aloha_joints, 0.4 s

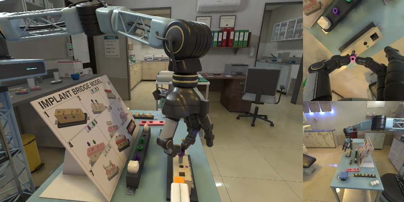R joints -24 82 -70 67 74 75 -95, 903 -92 970, 0 -1 -100, 57 82 -1, 12, tips 0 -20 159, 30 97 175, 0 15 160, -30 97 175. Torso joints 658. Camera 917 -481 1224, -23 93 -29, 97 23 -1
[-0.415, 1.428, -1.218, 1.164, 1.283, 1.307, -1.651, 0.08, 0.000, -0.020, 0.159, 0.030, 0.097, 0.175, 0.000, 0.015, 0.160, -0.030, 0.097, 0.175, 0.658]

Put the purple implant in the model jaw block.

[-0.408, 1.427, -1.210, 1.160, 1.286, 1.305, -1.663, 0.00, 0.000, -0.011, 0.154, 0.030, 0.095, 0.176, 0.000, 0.002, 0.153, -0.030, 0.095, 0.176, 0.658]
